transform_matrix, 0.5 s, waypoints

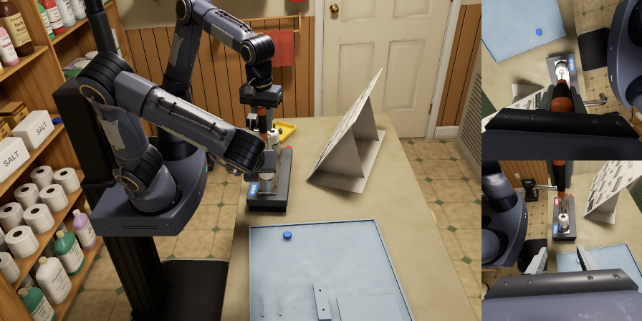R 390 -247 280, 0 71 -71, 100 0 0, 58. L 400 -56 296, 0 0 -100, -94 33 0, 29. Base. Camera 489 -1052 867, -14 81 -57, 99 10 -10
right matrix: -0.004 1.000 -0.001 0.390 0.709 0.004 0.706 -0.247 0.706 0.002 -0.709 0.280; gripper: 0.058
left matrix: -0.331 -0.943 -0.004 0.400 -0.944 0.331 0.001 -0.056 0.000 0.004 -1.000 0.296; gripper: 0.029
base: 0.000 0.000 0.000

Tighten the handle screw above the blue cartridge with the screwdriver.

right matrix: -0.004 1.000 -0.001 0.390 0.709 0.003 0.705 -0.246 0.705 0.002 -0.709 0.281
left matrix: -0.278 -0.961 -0.004 0.400 -0.961 0.278 0.001 -0.056 0.000 0.004 -1.000 0.288; gripper: 0.000
base: 0.000 -0.001 0.000
